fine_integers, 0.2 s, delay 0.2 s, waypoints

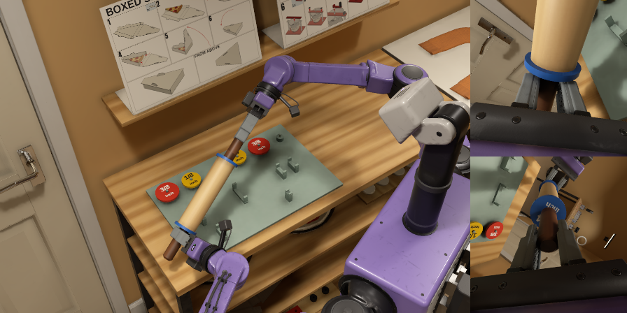R 575 -108 262, 4 86 -50, -50 45 74, 27. L 586 154 110, 94 -19 -27, -33 -47 -82, 27. Base. Camera -110 776 1365, 43 -54 -73, -81 -59 -4
57480,-10753,26224,-6148,24189,13784,2687,58602,15357,11037,-17798,12513,-15208,2685,0,0,0

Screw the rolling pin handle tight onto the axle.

57457,-10796,26223,-7409,23455,13311,4587,58571,15357,11205,-17846,12453,-15180,1702,2,0,0
